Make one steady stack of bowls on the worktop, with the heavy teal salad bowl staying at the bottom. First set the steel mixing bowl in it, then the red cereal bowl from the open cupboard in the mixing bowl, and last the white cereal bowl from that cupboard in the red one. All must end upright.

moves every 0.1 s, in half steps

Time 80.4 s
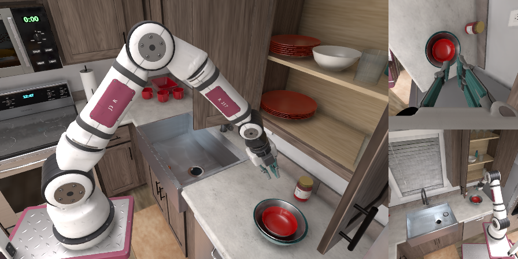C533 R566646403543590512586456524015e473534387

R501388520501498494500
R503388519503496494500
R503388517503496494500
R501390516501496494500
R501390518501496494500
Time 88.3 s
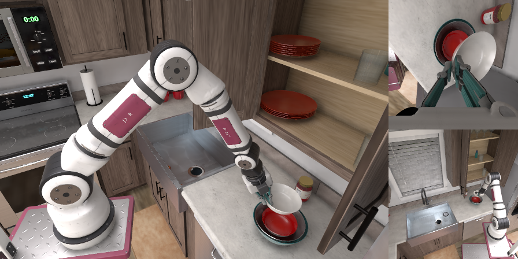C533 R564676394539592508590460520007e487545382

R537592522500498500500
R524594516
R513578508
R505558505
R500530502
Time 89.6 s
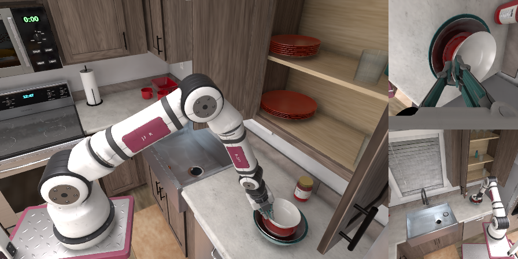C533 R569698397539592509589460521007e502565382

hold
R498512502500500502500
R498528500499500506500
R498528500499500506500
R498518500
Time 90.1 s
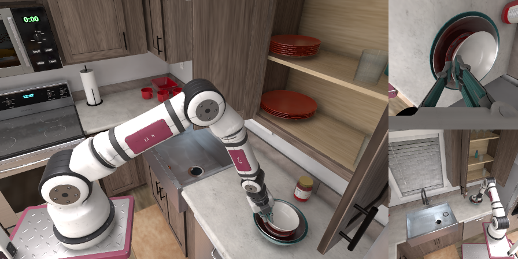C533 R569704396535593508591464521007e504570384

R498514502
R498514500
R498506500
R498498500
R498496502500500500500
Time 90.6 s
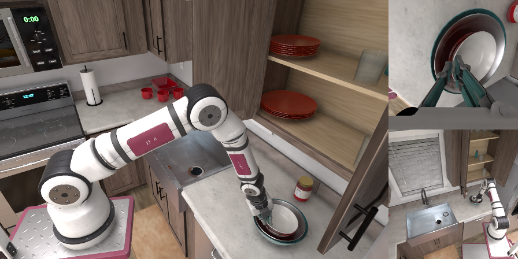C533 R569707396535593508591464521007e505572384

hold
hold
R498496500500500500510
hold
hold
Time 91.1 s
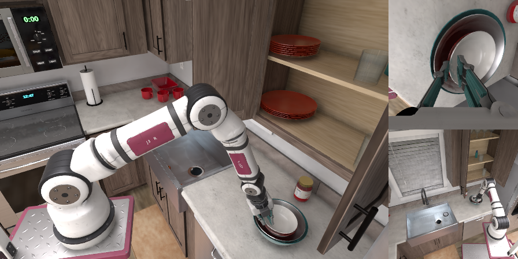C533 R569707397534594508591465521017e505572384

hold
hold
hold
R488472498
R481442495
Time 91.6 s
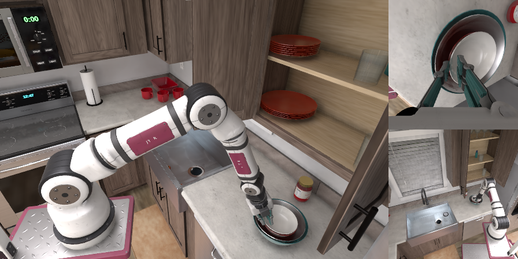C533 R568705396534594508591465521017e504570384

R475414494
R469404493
R466402494
R467406492
R472424495
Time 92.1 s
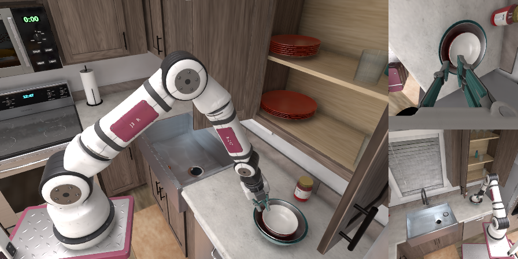C533 R560681395535593508591464521017e491549384

R483446495
R490472498
hold
hold
hold
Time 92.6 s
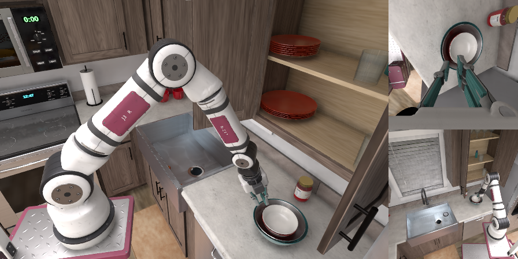C533 R558674394534594508591465521017e486544385

R498496500500500500540
R498496502500500500540
R498496500500500500540
R500498500500500500536
hold
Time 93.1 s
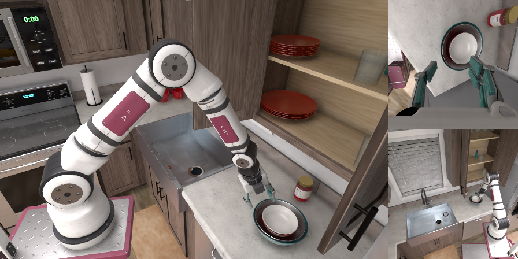C533 R558674394534594508591465521070e486544385

hold
hold
hold
hold
hold
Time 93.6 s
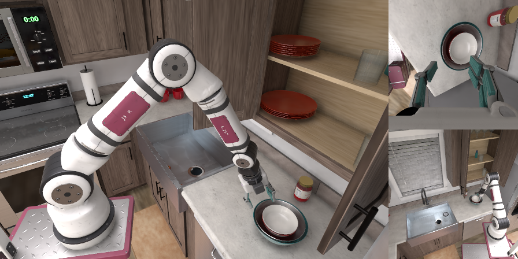C533 R558674394534594508591465521070e486544385

hold
hold
hold
hold
hold
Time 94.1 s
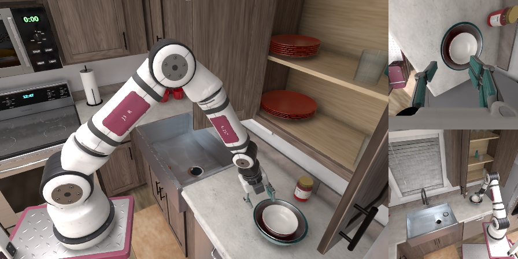C533 R558674394534594508591465521070e486544385

done
